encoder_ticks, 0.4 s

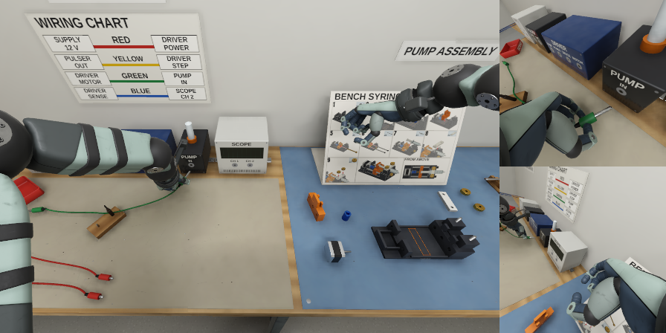R joints 147 47 36 86 29 -46 -45, 542 -237 250, -19 40 -90, 90 43 0, 11, tips 14 23 90, 15 56 91, 5 37 63, -9 34 55. L joints 129 18 28 101 42 -1 70, 579 211 43, 33 -44 -84, -27 -89 36, 4, tips 15 -27 90, 15 -49 91, 5 -37 53, -9 -36 47. Torso joints 636. Base. Head 0 45. Camera 137 -1 569, 70 0 -71, 0 -100 0
3716,2584,2458,3030,2377,1523,1541,11,14,23,90,15,56,91,5,37,63,-9,34,55,3513,2258,2370,3192,2528,2040,2850,4,15,-27,90,15,-49,91,5,-37,53,-9,-36,47,636,0,0,2048,2048,2561

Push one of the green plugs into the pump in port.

3717,2585,2458,3031,2377,1523,1540,11,14,22,90,14,55,91,6,37,62,-9,34,56,3480,2243,2370,3132,2522,2020,2848,0,16,-33,88,16,-43,88,5,-37,53,-9,-35,47,636,0,0,2048,2048,2561
